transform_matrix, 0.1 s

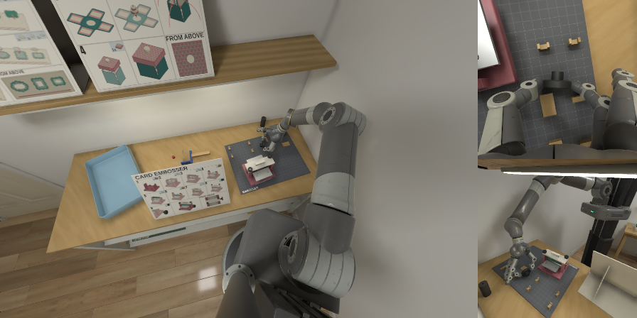R 659 242 45, -14 41 -90, 91 42 5, 49, tips 0 -38 175, 30 106 171, 0 34 177, -30 102 174. Base. Head 20 61. Camera 2 180 979, 46 17 -87, 35 -94 0
matrix: -0.399 0.907 -0.136 0.659 0.813 0.418 0.406 0.242 0.425 0.052 -0.904 0.045; gripper: 0.049; thumb: 0.000 -0.038 0.175; index: 0.030 0.106 0.171; middle: 0.000 0.034 0.177; ring: -0.030 0.102 0.174
base: 0.000 0.000 0.000
head: 0.353 1.058

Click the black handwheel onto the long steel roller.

matrix: -0.421 0.895 -0.146 0.652 0.801 0.443 0.402 0.228 0.425 0.052 -0.904 0.055; gripper: 0.034; thumb: 0.000 -0.019 0.171; index: 0.030 0.101 0.174; middle: 0.000 0.005 0.168; ring: -0.030 0.099 0.175
